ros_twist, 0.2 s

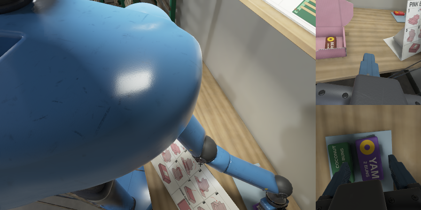R -80 -770 73, -29 -23 -93, -50 87 -6, 78. L 272 24 238, 13 -90 -41, -99 -14 0, 0. Base. Camera -220 -303 970, 58 12 -81, 18 -98 -1

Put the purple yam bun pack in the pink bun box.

right_twist: {linear: {x: -0.002, y: -0.001, z: -0.011}, angular: {x: 0.00, y: 0.00, z: 0.00}}
right_gripper: {position: 0.066}
left_twist: {linear: {x: 0.000, y: 0.000, z: 0.000}, angular: {x: 0.00, y: 0.00, z: 0.00}}
left_gripper: {position: 0.000}
cmd_vel: {linear: {x: 0.000, y: 0.000}, angular: {z: 0.00}}
